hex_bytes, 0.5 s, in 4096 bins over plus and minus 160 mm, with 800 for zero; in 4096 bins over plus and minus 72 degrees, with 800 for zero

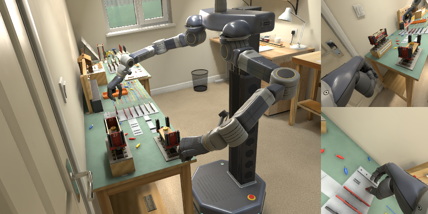R -341 589 1416, 1 100 0, -91 1 -42, 17, tips 15 31 124, 24 62 125, 7 63 125, -10 41 66, -22 39 60. L 41 574 752, -13 92 37, 95 23 -23, 0, tips 21 -44 81, 17 -48 125, 6 -44 74, -10 -40 66, -22 -39 60. Base. Camera 719, -5 43 90, 99 11 0

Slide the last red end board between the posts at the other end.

5CF8719E68018018B9D31800800800800800800800800800800800800800800800800800800800800800FFF800800800800800800800800800800800800800800800800800800
